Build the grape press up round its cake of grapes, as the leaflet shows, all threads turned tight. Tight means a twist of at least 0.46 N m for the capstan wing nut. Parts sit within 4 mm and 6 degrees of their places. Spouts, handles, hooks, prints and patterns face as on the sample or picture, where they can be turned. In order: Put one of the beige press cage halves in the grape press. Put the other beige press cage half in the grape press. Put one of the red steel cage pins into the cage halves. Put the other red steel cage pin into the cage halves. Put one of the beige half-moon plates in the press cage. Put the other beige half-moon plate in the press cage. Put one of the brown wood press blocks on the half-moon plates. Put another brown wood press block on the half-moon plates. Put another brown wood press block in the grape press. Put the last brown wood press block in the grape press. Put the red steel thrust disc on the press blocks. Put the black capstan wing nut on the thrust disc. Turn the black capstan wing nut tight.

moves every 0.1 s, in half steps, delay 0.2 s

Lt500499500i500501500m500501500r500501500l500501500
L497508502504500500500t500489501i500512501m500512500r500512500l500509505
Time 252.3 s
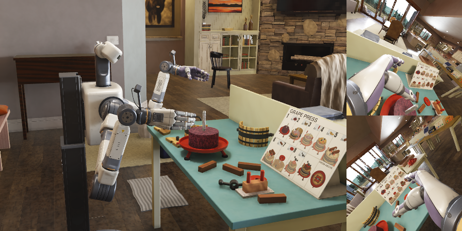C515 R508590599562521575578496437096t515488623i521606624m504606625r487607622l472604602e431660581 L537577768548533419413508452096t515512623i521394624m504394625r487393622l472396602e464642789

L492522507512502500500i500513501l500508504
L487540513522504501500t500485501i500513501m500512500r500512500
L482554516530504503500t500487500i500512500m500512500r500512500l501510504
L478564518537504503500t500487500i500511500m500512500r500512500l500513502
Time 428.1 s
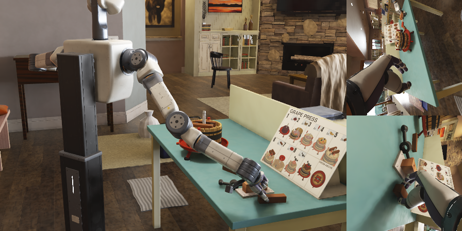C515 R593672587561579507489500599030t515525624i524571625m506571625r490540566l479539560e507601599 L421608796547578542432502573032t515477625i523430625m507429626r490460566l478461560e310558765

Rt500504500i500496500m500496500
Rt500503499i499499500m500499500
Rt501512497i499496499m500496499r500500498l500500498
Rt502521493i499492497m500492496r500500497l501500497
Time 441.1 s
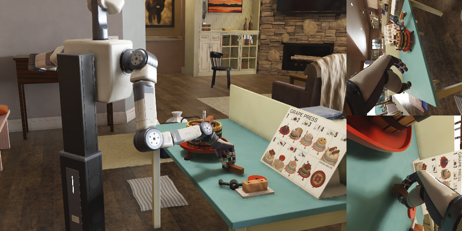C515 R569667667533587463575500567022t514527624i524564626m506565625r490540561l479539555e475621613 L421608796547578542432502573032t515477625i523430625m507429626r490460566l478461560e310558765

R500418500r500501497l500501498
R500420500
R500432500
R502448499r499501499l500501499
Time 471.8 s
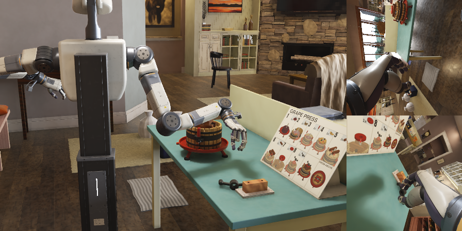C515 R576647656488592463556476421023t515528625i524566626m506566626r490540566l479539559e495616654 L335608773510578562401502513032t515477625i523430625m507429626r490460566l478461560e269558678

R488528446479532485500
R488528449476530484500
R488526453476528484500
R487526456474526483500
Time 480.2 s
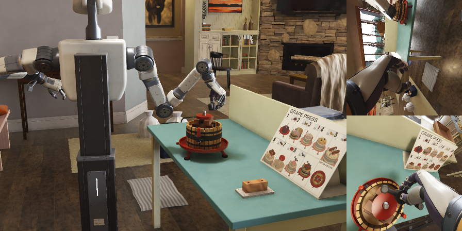C515 R553607719475596512595527485005t514538624i523557625m506559626r490543556l478541551e487608740 L335608773510578562401502513032t515477625i523430625m507429626r490460566l478461560e269558678

R469500530500474519500e482430567
R482520516500486512500e476454545
R491526505500494504500e480476524
hold
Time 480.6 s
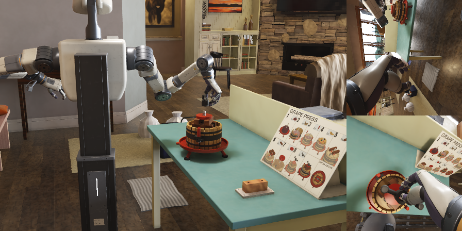C515 R546607725461592507592539501005t514538624i523557625m506559626r490543556l478541551e483593755 L335608773510578562401502513032t515477625i523430625m507429626r490460566l478461560e269558678

R500502500
hold
Rt502515495m500487492
hold
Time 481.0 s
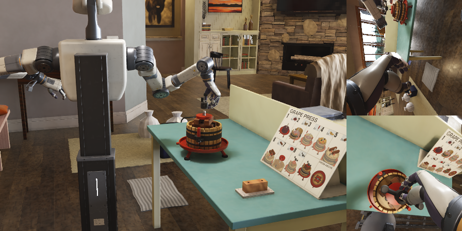C515 R546609725461592507592539502005t514538624i523557625m506559626r490543556l478541551e482592757 L335608773510578562401502513032t515477625i523430625m507429626r490460566l478461560e269558678

hold
R500504500498506501500e494494506
R500510500496510500500e486488511
R499516498496510500500e483486515
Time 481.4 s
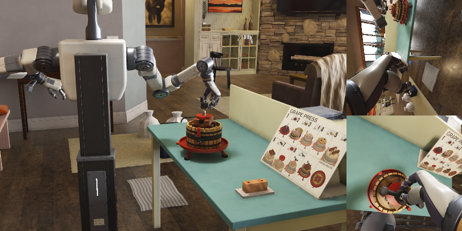C515 R546609725461592507592539501005t514538624i523557625m507559626r490543556l478541551e482592757 L335608773510578562401502513032t515477625i523430625m507429626r490460566l478461560e269558678

R499518498e487486513
R499516498e490486511
R500512500e493484511
R500510500e494482513
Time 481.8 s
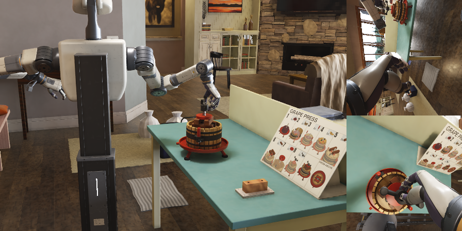C515 R546613725461592507592539496005t514538624i523557625m507559626r490543556l478541551e479589759 L335608773510578562401502513032t515477625i523430625m507429626r490460566l478461560e269558678

R500508500e496484512
R500508500e497490507
R500508500
hold
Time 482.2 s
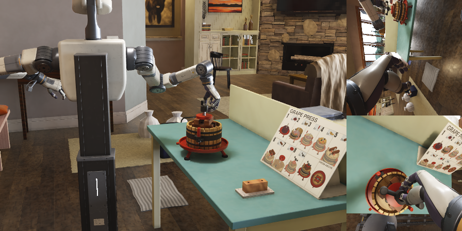C515 R546614725462592507592539496005t514537624i523556625m507558625r490543556l478541551e478585761 L334608773510578562401502513032t515477625i523430625m507429626r490460566l478461560e269558678

hold
R498504497499512503500i499492497e496482512
R499502494499524503500e495462522
R498502492498534501500
R497502490498538501500
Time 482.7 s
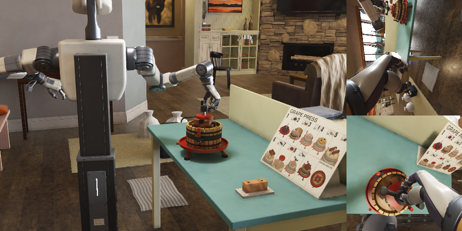C515 R546614725462592509592539491005t514537624i524556625m507558624r490543556l478541551e478582764 L334608773510578562401502513032t515477625i523430625m507429626r490460566l478461560e269558678

R497504490500540500500
R496504489501542502500
R494502490498542501500t503517494i498493497
R494504490498542501500
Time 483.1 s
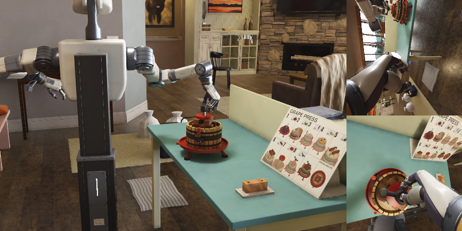C515 R546614724465592518587539469005t514537624i524555625m507558624r490543556l478541551e476578765 L335608773510578562401502513032t515477625i523430625m507429626r490460566l478461560e269558678

R493502492500540500500
R492502491501540502500
R492504491499540503500
R491504494499542503500
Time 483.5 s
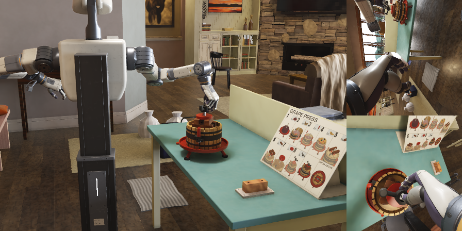C515 R546614723472592527575539446005t514537624i524556625m507558624r490543556l478541551e474576767 L335608773510578562401502513032t515477625i523430625m507429626r490460566l478461560e269558678

R491502494500542500500
R490502495501542502500
R490504495499542503500
R490504495499540503500t504516494m498487493
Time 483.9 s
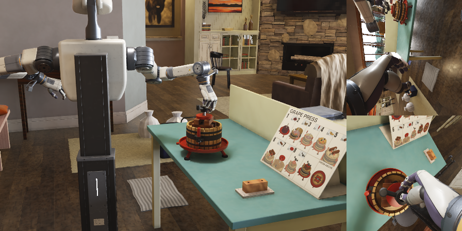C515 R545614722481592534557539427005t514537624i524556625m507558624r490543556l478541551e472574768 L335608773510578562401502513032t515477625i523430625m507429626r490460566l478461560e269558678

R491502496500534500500
R492502498501528502500
R495498499501516502500
R495496499
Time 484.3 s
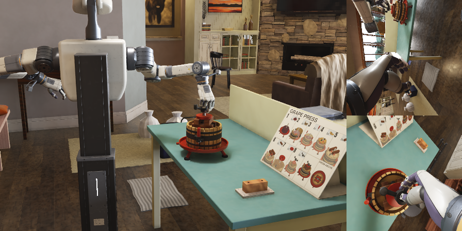C515 R544614721490592538537539415004t514537624i524556625m506558624r490543556l478541551e471572768 L335608773510578562401502513032t515477625i523430625m507429626r490460566l478461560e269558678

R497492499
R497488499
hold
hold
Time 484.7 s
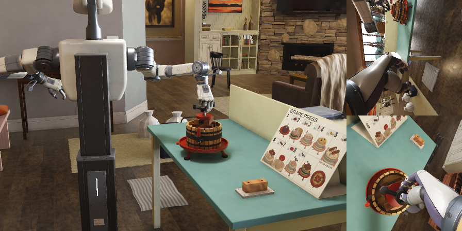C515 R544614721491592538532539414005t514538624i524557625m506559625r490543556l478541551e471572769 L335608773510578562401502513032t515477625i523430625m507429626r490460566l478461560e269558678

hold
R496490498500502500500
hold
Rt504514495i498490496
hold
